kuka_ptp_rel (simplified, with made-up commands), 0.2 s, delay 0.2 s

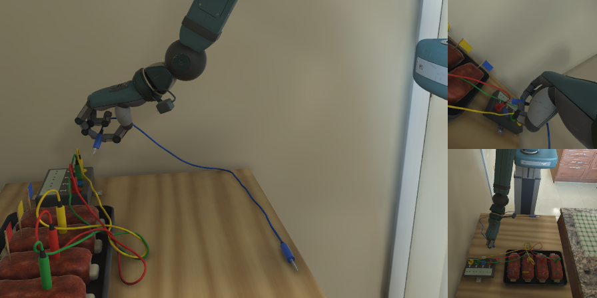R joints 15 57 94 -28 -10, 723 -162 143, 30 -19 -93, 94 -10 32, 0, tips 18 36 106, 18 59 108, 6 45 63. Torso joints 810. Base. Camera 583 795 444, -10 -94 -32, -99 11 0

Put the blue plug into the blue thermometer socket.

PTP_REL {A1 0.17, A2 1.48, A3 -3.94, A4 2.76, A5 -7.83}
GRIP(0.0)
